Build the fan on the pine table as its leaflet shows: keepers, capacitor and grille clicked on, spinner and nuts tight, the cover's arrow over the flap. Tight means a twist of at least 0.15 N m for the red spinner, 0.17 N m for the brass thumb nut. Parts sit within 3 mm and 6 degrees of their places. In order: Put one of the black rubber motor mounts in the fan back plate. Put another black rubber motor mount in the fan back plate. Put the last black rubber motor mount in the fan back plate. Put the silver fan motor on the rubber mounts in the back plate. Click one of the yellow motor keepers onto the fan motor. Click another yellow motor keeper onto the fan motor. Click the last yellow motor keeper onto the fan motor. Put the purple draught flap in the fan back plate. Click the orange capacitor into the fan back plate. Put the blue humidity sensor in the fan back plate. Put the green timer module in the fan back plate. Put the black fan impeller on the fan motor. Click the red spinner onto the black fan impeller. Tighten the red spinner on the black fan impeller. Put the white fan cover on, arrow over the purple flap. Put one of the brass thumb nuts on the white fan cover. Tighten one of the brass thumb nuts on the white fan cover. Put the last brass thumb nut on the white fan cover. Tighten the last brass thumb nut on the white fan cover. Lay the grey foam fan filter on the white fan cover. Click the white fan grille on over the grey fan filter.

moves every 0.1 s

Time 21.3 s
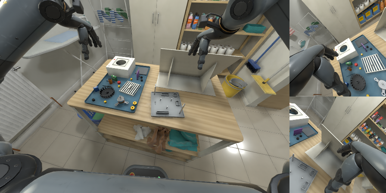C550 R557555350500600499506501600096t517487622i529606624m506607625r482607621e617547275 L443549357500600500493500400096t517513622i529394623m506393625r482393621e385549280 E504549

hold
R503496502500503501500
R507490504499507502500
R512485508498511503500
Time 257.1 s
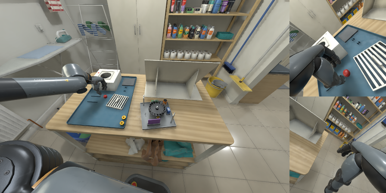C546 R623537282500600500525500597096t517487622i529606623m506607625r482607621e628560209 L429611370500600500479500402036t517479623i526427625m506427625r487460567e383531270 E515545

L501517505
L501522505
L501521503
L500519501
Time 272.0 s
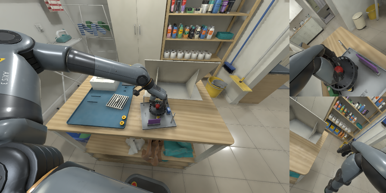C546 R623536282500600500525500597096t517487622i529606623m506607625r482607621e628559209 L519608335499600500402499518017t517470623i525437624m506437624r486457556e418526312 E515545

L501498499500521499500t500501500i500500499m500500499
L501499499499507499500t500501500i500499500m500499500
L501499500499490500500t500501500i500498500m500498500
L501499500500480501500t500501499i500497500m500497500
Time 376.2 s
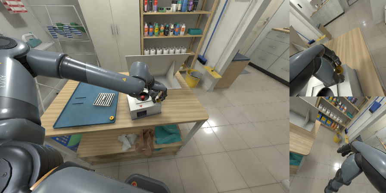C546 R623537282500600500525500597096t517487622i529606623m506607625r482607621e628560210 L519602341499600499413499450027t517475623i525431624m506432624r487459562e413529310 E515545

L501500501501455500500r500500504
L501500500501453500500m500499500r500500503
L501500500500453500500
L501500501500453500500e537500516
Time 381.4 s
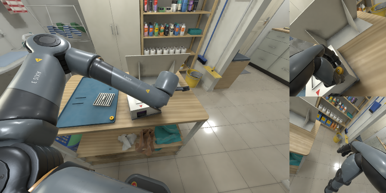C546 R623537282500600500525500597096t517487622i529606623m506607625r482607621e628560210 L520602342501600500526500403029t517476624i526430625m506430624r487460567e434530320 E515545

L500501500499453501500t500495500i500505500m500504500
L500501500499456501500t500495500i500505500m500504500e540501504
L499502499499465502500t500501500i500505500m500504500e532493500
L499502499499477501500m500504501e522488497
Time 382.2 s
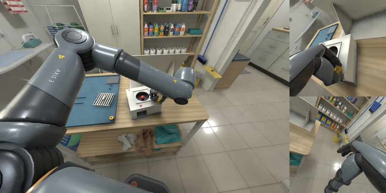C546 R623537282500600500525500597096t517487622i529606623m506607625r482607621e628560210 L520603342500600500579500438016t517470623i525438624m506438624r487460564e453528321 E515545

L499500501500502500500t503472489i499514495m500511495r500500497
L499500501500509500500t503474490i499513495m500510495r500500497
L499499501500519500500t503476492i499512496m500509496r500500497e488494498
L499499501500532500500t503479492i499511496m500508496r500500497
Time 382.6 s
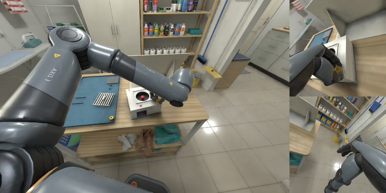C546 R623537282500600500525500597096t517487622i529606623m506607625r482607621e628560210 L520603342500600500564500424015t516470623i525439624m506438623r487459561e451527321 E515545

L499499501500543500500t503481494i499509497m500507497
L499500501500548499500t503483494i499508497m500506497r500499497e458496494
L499499501501548499500t502484495m500505498
L499499500501548500500i499507497e456500489
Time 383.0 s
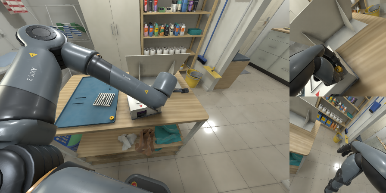C546 R623537282500600500525500597096t517487622i529606623m506607625r482607621e628560210 L520603342500600500509500400016t517471623i525438624m506439623r487459558e435525318 E515545

L500499500501549500500t501482494i499508497m500505498r500499499
L500499500500549499500t501480494i499510497m500506498e460501484
L499499500500548499500t502478493i499511497m500508497r500499499
L499499500501547499500t502477492i499512496
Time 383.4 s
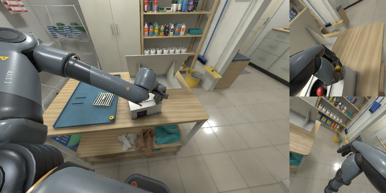C546 R623536282500600500525500597096t517487622i529606623m506607625r482607621e628560210 L520603341499600500434499425015t517469623i525438624m506438624r486458556e419525312 E515545

L500499500500545500500t502478493m500509496e488489489
L500499500500539500500t502480493i499512496m500508496e501480492
L500499500500533499500t501481494i499511496
L500499500501530499500t501483494i499510496m500507497e504496501
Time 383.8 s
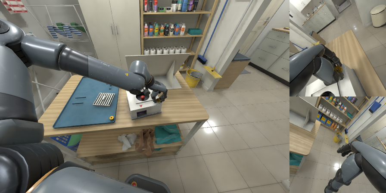C546 R623537282500600500525500597096t517487622i529606623m506607625r482607621e628560210 L520603341499600500406499466015t517470623i525438624m506438623r486457556e417520309 E515545

L501499500501530499500t501483495i499510497e499517507
L500499500500532500500i499509497m500506498e496535512
L500498500500533500500t501485496i499507498m500505498e499542514
L500498500499529500500t500494499i500503499m500502499
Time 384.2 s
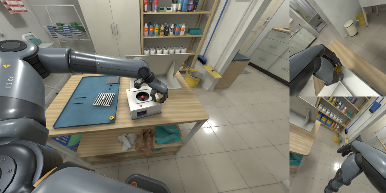C546 R623537282500600500525500597096t517487622i529606623m506607625r482607621e628560209 L520603341499600501401499512016t517470623i525438624m506438624r486457556e417532313 E515545

L500498499499523499500t500501500i500500499m500500499
L501498499500508499500t500501500i500499500m500499500
L501497499500491500500t500501500i500498500m500498500
L500497500500477501500t500501499i500497500m500497500
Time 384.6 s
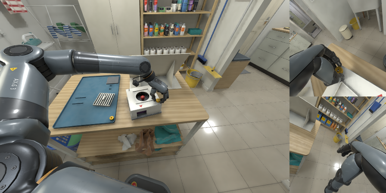C546 R623537282500600500525500597096t517487622i529606623m506607625r482607621e628560209 L520602341500600500403500524020t517473624i525437624m506437624r486457556e417535314 E515545

L499499501500469501500t500503499i500496500m500496500e492476489
L500500500501465500500
L500500500501465500500i500498500r500500501
L500500499500466499500i500498500m500498500r500501505e492505496
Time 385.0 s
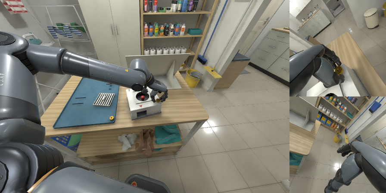C546 R623537282500600500525500597096t517487622i529606623m506607625r482607621e628560210 L520602342499600500403499475027t517476623i525433624m506433624r486457556e414527310 E515545

L500500500500464499500t500500501m500498501r500503506e492519501
L499501501500459500500i500498501m500498501r500502507
L500501501500455500500r500501505
L501500500500453499500r500500504
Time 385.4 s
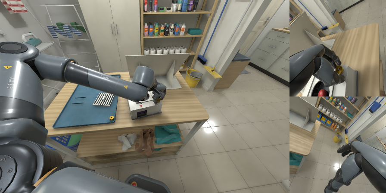C546 R623536282500600500525500597096t517487622i529606623m506607625r482607621e628559210 L520602342500600499441499419029t517476624i526431625m506431624r487460564e415533312 E515545

L501500500500452500500
L501501501500452501500r500500502e538501518
L500500501500453501500
L500500501500452501500e546493512
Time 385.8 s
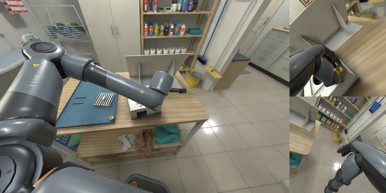C546 R623537282500600500525500597096t517487622i529606623m506607625r482607621e628560210 L520602342501600499509499400029t517476624i526431625m506431624r487460567e429535319 E515545

L500501500500452501500t500494500i499506500m500504500
L500501499500452501500m500505500e543498507
L500502499499457501500t500499500i499507500m500505500e541487501
L499502499499467502500m500505500e535478496
